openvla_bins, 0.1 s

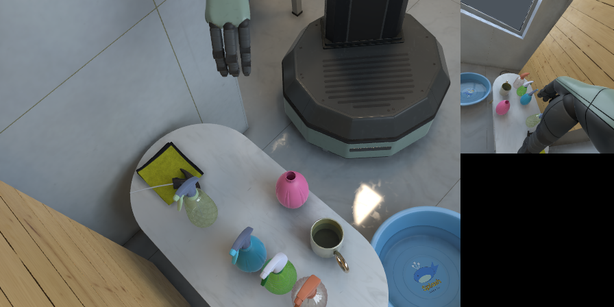R 24 -226 943, 15 45 88, -2 89 -45, 115, tips 19 -13 148, 27 125 149, 5 126 150, -16 126 145. Camera 1607, -15 -45 -88

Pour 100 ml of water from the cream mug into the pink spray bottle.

128 128 128 128 128 128 255 128 128 128 128 128 128 128 128 128 128 128 128
